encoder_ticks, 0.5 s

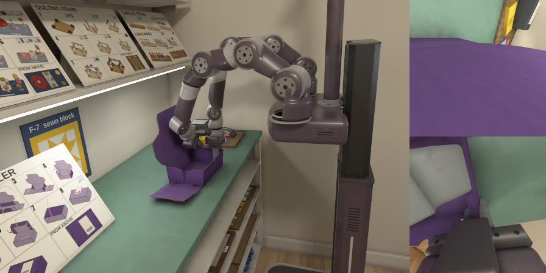R joints -22 52 24 94 -1 11 24, 404 -52 21, -1 0 -100, -3 -100 0, 13. L joints -9 53 35 68 76 51 -59, 485 -46 91, -2 -76 -65, -3 -65 76, 0. Torso joints 816. Base. Camera -45 1172 561, 36 -88 -31, -93 -36 -8
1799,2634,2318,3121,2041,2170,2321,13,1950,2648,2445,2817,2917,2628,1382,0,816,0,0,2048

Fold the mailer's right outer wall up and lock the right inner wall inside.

1799,2639,2315,3115,2032,2177,2328,6,1949,2680,2442,2791,2920,2626,1377,0,816,0,0,2048
